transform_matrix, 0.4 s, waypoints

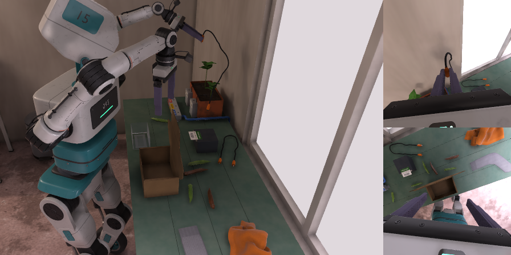R 367 63 431, 0 0 -100, 0 -100 0, 128. L 346 653 514, 86 15 -49, 16 -99 -1, 14. Base. Camera 750 -995 1052, -21 81 -54, 96 28 6
right matrix: 1.000 -0.001 0.000 0.367 -0.001 -1.000 0.001 0.063 0.000 -0.001 -1.000 0.431; gripper: 0.128
left matrix: 0.483 0.162 0.860 0.346 0.070 -0.987 0.146 0.653 0.873 -0.010 -0.488 0.514; gripper: 0.014
base: 0.000 0.000 0.000

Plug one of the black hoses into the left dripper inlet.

left matrix: 0.666 0.202 0.718 0.353 0.141 -0.979 0.145 0.647 0.732 0.004 -0.681 0.389; gripper: 0.000
